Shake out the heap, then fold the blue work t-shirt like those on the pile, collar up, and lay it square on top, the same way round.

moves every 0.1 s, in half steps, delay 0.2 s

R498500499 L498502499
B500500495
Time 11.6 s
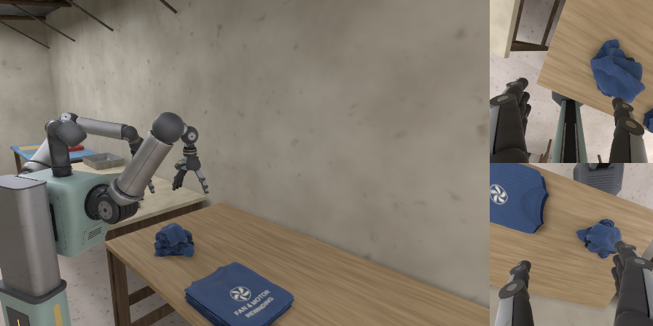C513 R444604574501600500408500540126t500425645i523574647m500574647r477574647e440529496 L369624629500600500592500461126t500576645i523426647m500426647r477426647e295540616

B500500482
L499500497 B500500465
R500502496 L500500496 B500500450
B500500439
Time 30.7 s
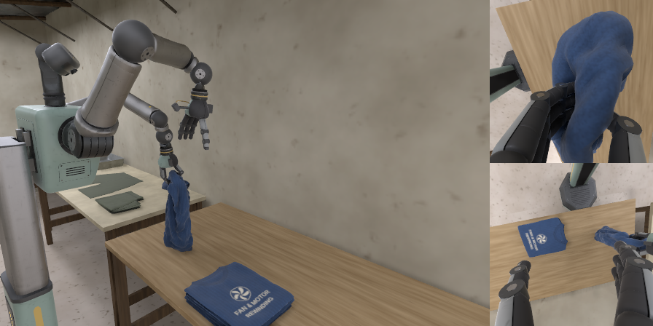C513 R457543528485599506443486581126t500425645i523574647m500574647r477574647e433472455 L414606608507599512590488542012t500532644i523502645m500502646r477504644e348504631

R495512496506522520500e508518482 L494442504518524491500
R494510493506522520500e513524477 L492442503517524492500
R494510495506522520500 L492442503517524492500
R495512496505522522500 L494444504517524492500
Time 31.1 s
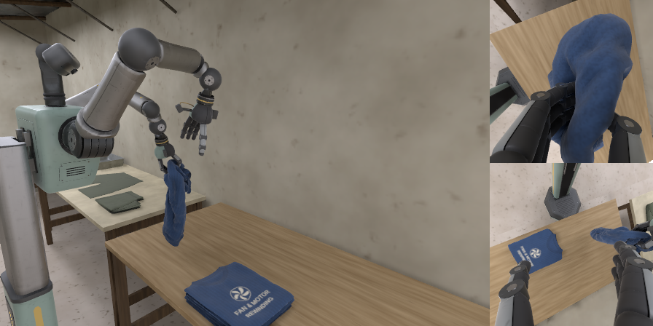C513 R456546528470594514460474588126t500425645i523574647m500574647r477574647e436477451 L413592609517596524595478523012t500532644i523502645m500502645r477504644e344494628

R495512496505522522500e516534475 L496442505518524491500e468458487
R495512496506522520500e509530471 L493442506518524491500e466458488
R492510494506522520500 L491442505519526493500e465462490
R492512494506522520500 L492442503519526493500e463468494
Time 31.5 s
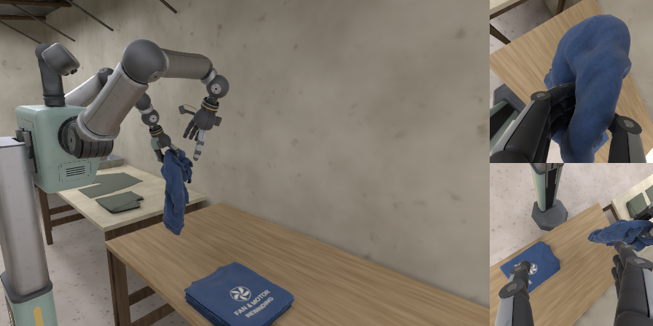C513 R456548527458588524481466592126t500425645i523574647m500574647r477574647e439484445 L413580611527591532596471503012t500531644i523503645m500502645r477504644e337485626

R494512495505522522500 L494442504518524491500e461472495
R495512496503522521500 L496442505518524491500e457474497
R495512497504522520500 L493442506518526491500e454474498
R493512497506522520500e510564465 L491442505517526492500e453478500
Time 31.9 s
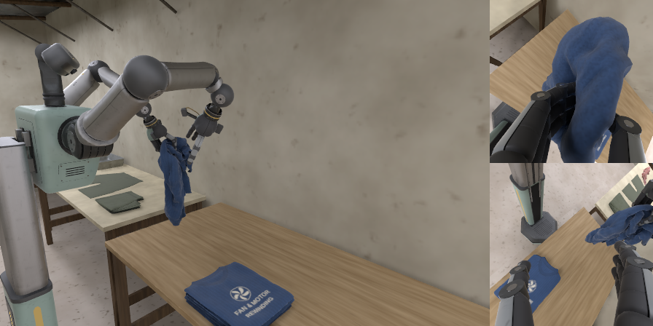C513 R455550526450579535502460592126t500425645i523574647m500574647r477574647e443496437 L412567612538584537592466481012t500531644i523503645m500502645r477504644e329479625

R492512494506522520500e504564464 L491442505518524491500e451482501
R492512494506522520500e501566465 L494442504518524491500e451486501
R494510495504520520500e500564471 L494448504515522492500e456490504
R495510497503518517500e499562478 L496454505514520493500e458494505
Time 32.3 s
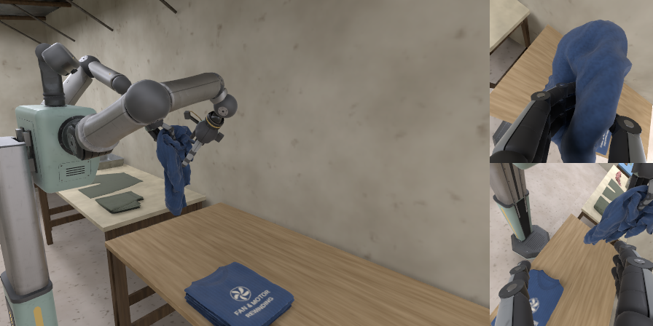C513 R454553526445569548524458588126t500425645i523574647m500574647r477574647e444511429 L411554613550577540585465460012t500531644i523503645m500502645r477505644e318474625

R494510499504516515500e496552480 L495458506512518493500e460496505
R492508498504514515500e488534479 L494460504512518493500e462498506
R493508497502514514500e479512475 L493460501512518493500
R491510496504516515500e466502469 L492456503514520493500
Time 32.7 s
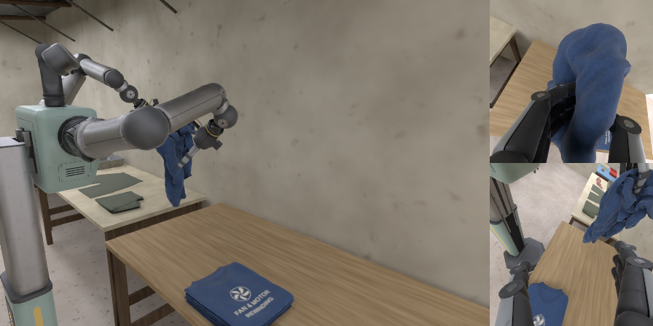C513 R454555525444560557541460582126t500425645i523574647m500574647r477574647e443522424 L411543614560570539576466445012t500531644i523503645m500502645r477505644e310473626

R491510496505518518500 L493448506514522493500
R494512495506522520500 L493442506517524492500
R492514494505522522500 L493444506518524491500
R492512494505524522500 L494442504518526491500
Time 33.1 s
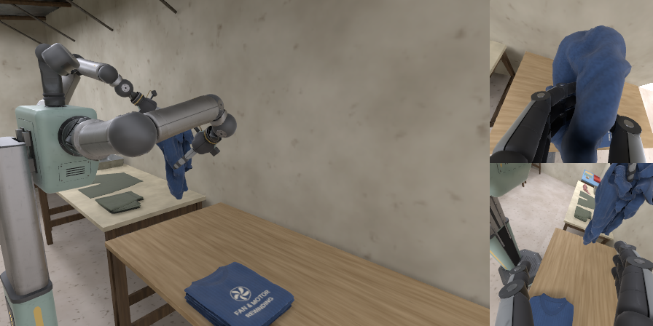C513 R453556525445551566556463575126t500425645i523574647m500574647r477574647e435522417 L410533615568563537566469431012t500531644i523503645m500502645r477505643e300474629

R491512496506522520500 L494442504518526491500
R494512495506522520500 L493440506518526491500r500511494e448518511
R494512495505522522500e464522474 L493442506518524491500e452518508
R491512496505522522500e463526476 L495442506518524491500e457522511
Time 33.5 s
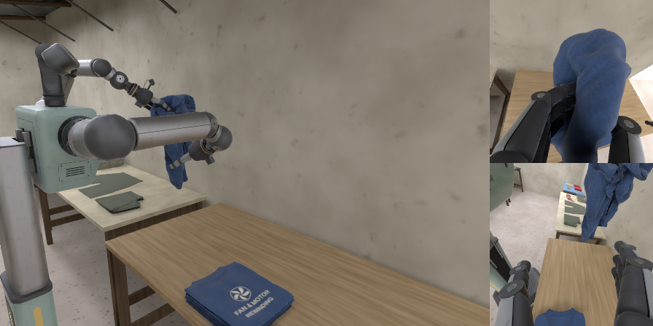C513 R452559524450539577573471562126t500425645i523574647m500574647r477574647e426523411 L410520617578554531550476417012t500531644i523504645m500502645r477505643e289478632

R493512497506522520500 L496442505518526491500e459526512
R494512495506524520500 L495438506518526491500
R492512494505522522500 L493442506518526491500
R491512496505522522500 L493440506518526491500
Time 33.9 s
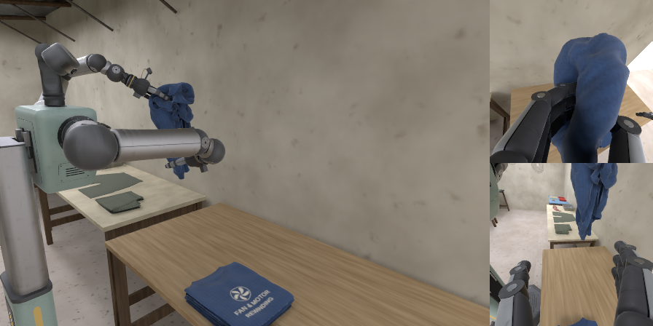C513 R452561524458528587586481548126t500425645i523574647m500574647r477574647e418528406 L409507618586546523533485407012t500531644i523504645m500502645r477505643e280483634

R493512497505522522500 L495442506518526491500
R495510497505520518500 L495448506515522492500
R495508497502516514500 L496460505512518493500
R495508497502510510500 L497472501509512495500
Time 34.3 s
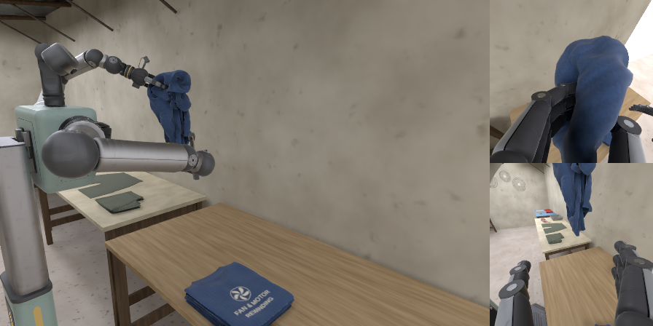C513 R450563523469518594595495532126t500425645i523574647m500574647r477574647e410531403 L409494619592538512515496401012t500531644i523504645m500502645r477505643e275488636

L497488501
L498498499501502498500
R501500498500500500500
hold
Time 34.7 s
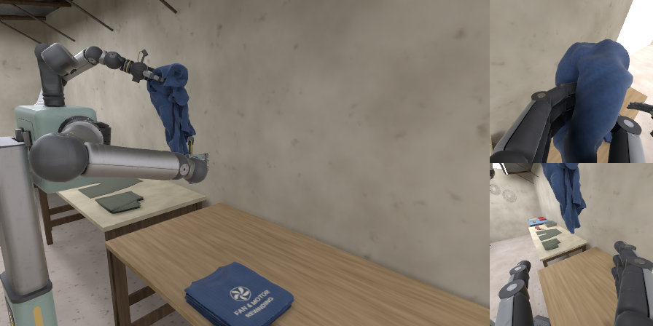C513 R450564523474515596597500526126t500425645i523574647m500574647r477574647e408531402 L408489620593536508508500400012t500531644i523504645m500502645r477505643e274489636

hold
hold
hold
R496504498
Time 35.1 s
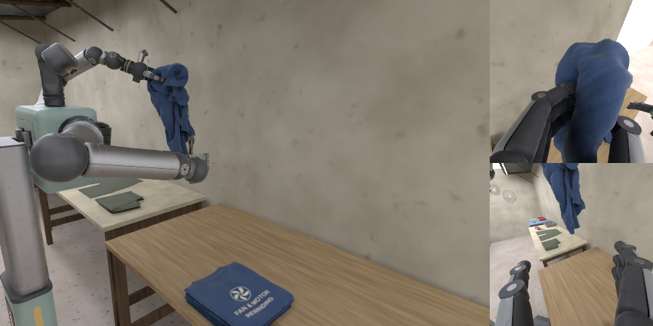C513 R450564523474515596597500526126t500425645i523574647m500574647r477574647e408531402 L408489620593535508508500400012t500531644i523504645m500502645r477505643e274489637

hold
R496502498
hold
hold
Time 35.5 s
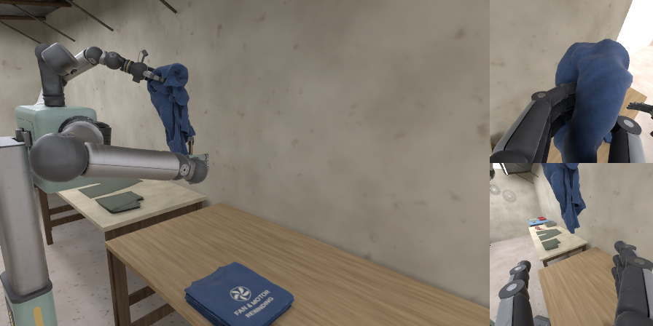C513 R450564522474515596597500526126t500425645i523574647m500574647r477574647e408531402 L408489620593535508508500400012t500531644i523504645m500502645r477505643e274489637

hold
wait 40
L498634499e486548524
L496752498e482596549
L490710498497502501500e488584541
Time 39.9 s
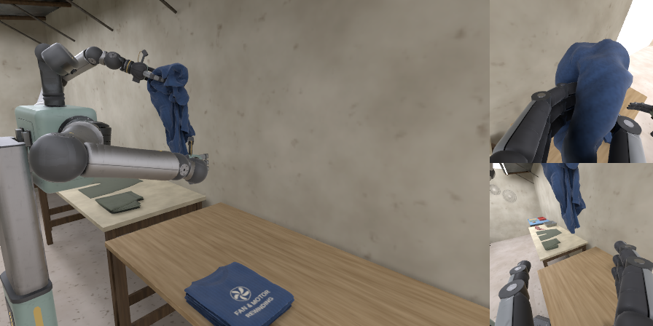C513 R450564522474515596597500526126t500425645i523574647m500574647r477574647e408531402 L409490620594534508508501400012t500531644i523504645m500502645r477505643e273492638

L492564498
L501390498
L502264496502500501500e514406451
L498300490502500501500e513416453
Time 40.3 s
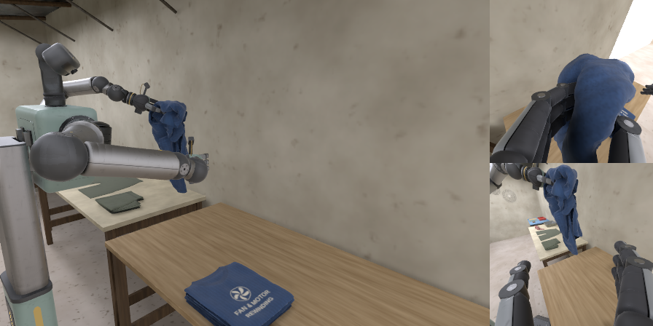C513 R450564523474515595597500526126t500425645i523574647m500574647r477574647e408531402 L408522621593536507508500400012t500531644i523504645m500502645r477505643e272499642

L495424491
L497598505
L498734510e485592550
L494720504498502499500e486588544
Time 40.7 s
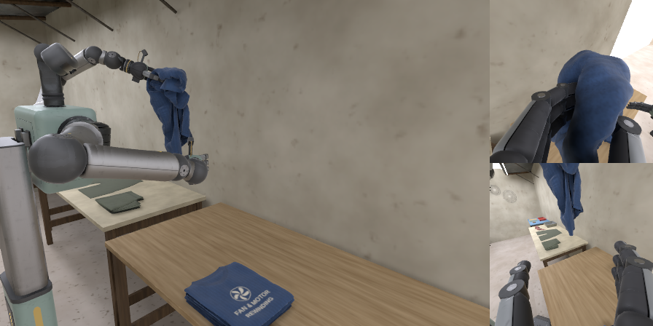C513 R450564521474515596597500526126t500425645i523574647m500574647r477574647e408531402 L409491619593535508508501400012t500531644i523504645m500502645r477505643e273491638

L491596496
L498424495
L503278495e510410454
L499282493502500501500
